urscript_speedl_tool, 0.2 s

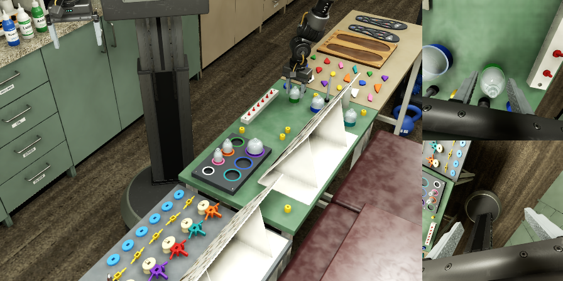R -399 633 1219, 0 100 0, -99 0 -12, 110. L 319 1085 1607, 0 100 1, -82 -1 57, 52. Base. Camera 1125, -2 64 77, 100 2 0

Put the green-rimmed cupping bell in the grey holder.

speedl(in_tool([0.000, 0.000, 0.000, 0.00, 0.00, 0.00]), a=5) # right
rq_move(0) # right
speedl(in_tool([0.003, -0.002, 0.037, 0.00, 0.00, 0.00]), a=5) # left
rq_move(134) # left
set_base([0.000, 0.000, 0.00])
